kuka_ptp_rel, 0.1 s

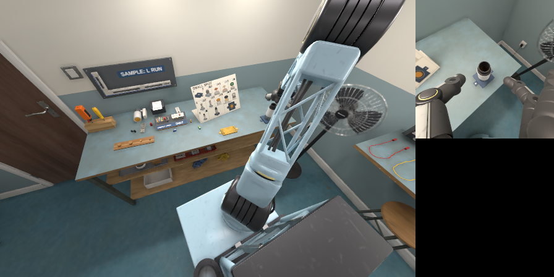R joints 58 27 5 113 -4 -2 90, 528 -627 246, 42 -52 -74, -78 -63 0, 84, tips 0 -55 176, 30 125 157, 0 52 178, -30 124 157. Torso joints 563. Base. Camera 8 170 858, 55 -27 -79, -43 -90 0

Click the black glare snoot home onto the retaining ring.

END
